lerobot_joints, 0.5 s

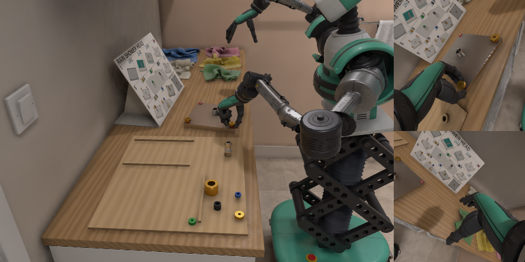R joints 75 99 -35 131 -88 81 -143, 400 -328 239, 0 0 -100, 100 0 0, 96, tips 15 -12 123, 21 106 124, 4 106 125, -13 107 122, -28 104 102. L joints 76 57 -74 130 58 -64 37, 438 79 37, -2 -1 -100, -80 60 1, 24, tips 15 -28 124, 24 -68 125, 5 -66 124, -10 -41 59, -22 -40 53. Torso joints 210. Base. Camera 446 1185 625, 10 -87 -49, -100 -10 -3
{"right_j1.pos": 75.0, "right_j2.pos": 98.8, "right_j3.pos": -34.7, "right_j4.pos": 131.3, "right_j5.pos": -87.8, "right_j6.pos": 80.6, "right_j7.pos": -143.4, "right_grip.pos": 100, "right_thumb_x.pos": 15.0, "right_thumb_y.pos": -12.0, "right_thumb_z.pos": 123.1, "right_index_x.pos": 21.1, "right_index_y.pos": 105.7, "right_index_z.pos": 124.2, "right_middle_x.pos": 4.0, "right_middle_y.pos": 106.3, "right_middle_z.pos": 125.3, "right_ring_x.pos": -12.5, "right_ring_y.pos": 106.7, "right_ring_z.pos": 121.6, "right_little_x.pos": -28.1, "right_little_y.pos": 104.4, "right_little_z.pos": 102.2, "left_j1.pos": 75.9, "left_j2.pos": 57.4, "left_j3.pos": -73.7, "left_j4.pos": 129.6, "left_j5.pos": 57.7, "left_j6.pos": -64.4, "left_j7.pos": 37.2, "left_grip.pos": 25, "left_thumb_x.pos": 15.2, "left_thumb_y.pos": -28.1, "left_thumb_z.pos": 124.1, "left_index_x.pos": 23.7, "left_index_y.pos": -67.6, "left_index_z.pos": 125.2, "left_middle_x.pos": 5.3, "left_middle_y.pos": -66.4, "left_middle_z.pos": 124.4, "left_ring_x.pos": -9.6, "left_ring_y.pos": -40.7, "left_ring_z.pos": 59.0, "left_little_x.pos": -21.5, "left_little_y.pos": -40.1, "left_little_z.pos": 53.3, "t1.pos": 210.4, "forward.pos": 0.0, "left.pos": 0.0, "turn_left.pos": 0.0}

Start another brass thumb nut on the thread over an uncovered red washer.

{"right_j1.pos": 75.0, "right_j2.pos": 98.7, "right_j3.pos": -34.6, "right_j4.pos": 131.5, "right_j5.pos": -87.9, "right_j6.pos": 80.7, "right_j7.pos": -143.1, "right_grip.pos": 100, "right_thumb_x.pos": 14.9, "right_thumb_y.pos": -12.0, "right_thumb_z.pos": 123.1, "right_index_x.pos": 21.1, "right_index_y.pos": 105.6, "right_index_z.pos": 124.3, "right_middle_x.pos": 3.9, "right_middle_y.pos": 106.3, "right_middle_z.pos": 125.3, "right_ring_x.pos": -12.6, "right_ring_y.pos": 106.7, "right_ring_z.pos": 121.6, "right_little_x.pos": -28.2, "right_little_y.pos": 104.3, "right_little_z.pos": 102.2, "left_j1.pos": 74.2, "left_j2.pos": 42.9, "left_j3.pos": -74.3, "left_j4.pos": 130.9, "left_j5.pos": 37.5, "left_j6.pos": -99.3, "left_j7.pos": 86.4, "left_grip.pos": 16, "left_thumb_x.pos": 15.5, "left_thumb_y.pos": -34.5, "left_thumb_z.pos": 123.2, "left_index_x.pos": 23.3, "left_index_y.pos": -61.9, "left_index_z.pos": 124.8, "left_middle_x.pos": 6.3, "left_middle_y.pos": -63.9, "left_middle_z.pos": 125.3, "left_ring_x.pos": -9.6, "left_ring_y.pos": -39.7, "left_ring_z.pos": 66.0, "left_little_x.pos": -21.5, "left_little_y.pos": -39.1, "left_little_z.pos": 59.3, "t1.pos": 210.8, "forward.pos": 0.0, "left.pos": 0.0, "turn_left.pos": 0.0}
